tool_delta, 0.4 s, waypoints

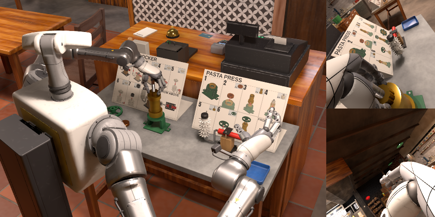R 242 727 982, 10 -2 100, 90 -43 -9, 104, tips 9 -10 133, 25 112 135, 7 113 135, -11 113 131. L -107 961 1567, -1 100 1, -99 -1 15, 32, tips 15 -26 134, 26 -75 136, 7 -75 135, -11 -46 60. Base. Camera 1174, -4 56 83, 100 6 0

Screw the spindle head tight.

R500500500500500500500i500500500r500500500 L500500499501500592486t501483496i498510498m500509497r500500500 B500500501
